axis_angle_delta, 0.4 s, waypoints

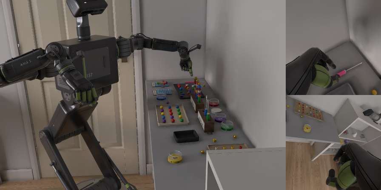R 388 -284 240, 1 1 -100, 99 16 1, 13, tips 17 27 106, 18 67 107, 7 44 74, -10 40 66, -21 39 60. L 88 792 65, 28 8 -96, 68 -72 14, 8, tips 15 -31 125, 15 -64 126, 6 -43 74, -10 -40 66, -22 -39 59. Base. Camera 1296 -906 660, -66 67 -34, 72 69 -4

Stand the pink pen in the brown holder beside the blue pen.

right position: 0.0 0.0 0.0; rotation: 0.59 0.79 -0.13 0.1; gripper: 1.3; thumb: 0.0 -0.1 0.0; index: 0.0 0.0 0.0; middle: 0.0 0.0 0.0; ring: 0.0 0.1 0.0; little: 0.0 0.0 0.0
left position: -0.2 0.4 -0.1; rotation: 0.22 -0.05 0.97 1.6; gripper: 0.7; thumb: 0.0 0.0 0.0; index: 0.0 0.0 0.0; middle: 0.0 0.0 0.0; ring: 0.0 0.0 0.0; little: 0.0 0.0 0.0
base: 0.0 0.0 0.0
